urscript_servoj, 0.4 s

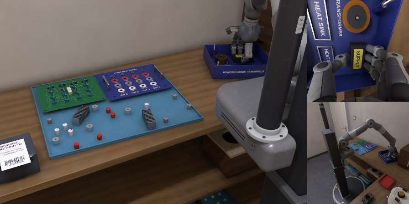R joints 20 56 -8 79 5 39 -30, 707 -280 838, 21 -5 -98, 95 -25 21, 41, tips 0 -34 175, 30 31 178, 0 30 178, -30 30 178. Torso joints 788. Base. Camera -567 600 1549, 79 -28 -55, -33 -94 0
servoj([0.3413, 0.9755, -0.1309, 1.3866, 0.0887, 0.6834, -0.5289])
rq_move(187)
set_thumb([0.000, -0.034, 0.175])
set_index([0.030, 0.031, 0.178])
set_middle([0.000, 0.030, 0.178])
set_ring([-0.030, 0.030, 0.178])
set_torso([0.788])
set_base([0.000, 0.000, 0.0000])

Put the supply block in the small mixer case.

servoj([0.3426, 0.9578, -0.1313, 1.3989, 0.0865, 0.6885, -0.5315])
set_thumb([0.000, -0.033, 0.175])
set_base([0.000, 0.000, -0.0003])
